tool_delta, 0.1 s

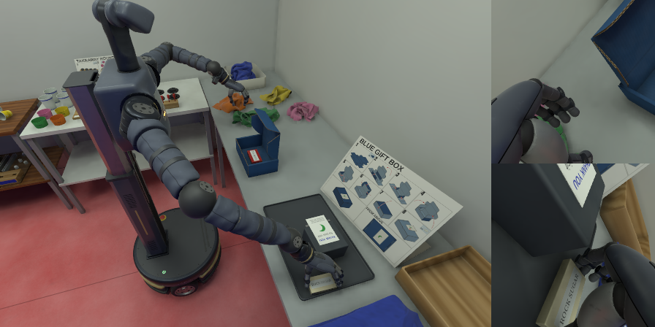R 238 844 358, 9 91 -40, 98 0 20, 85, tips 15 -2 125, 21 98 126, 4 98 125, -13 93 122, -26 91 108. L -47 647 1234, 10 99 -2, -99 10 8, 45, tips 15 -17 124, 21 -77 126, 4 -77 126, -12 -78 122, -27 -80 109. Base. Camera 867, -1 66 75, 100 2 0

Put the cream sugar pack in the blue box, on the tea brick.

R497500492501500500483t501522501i500487502m501492500r500500500l499503498 L500500500t500500500r500500500l499500500
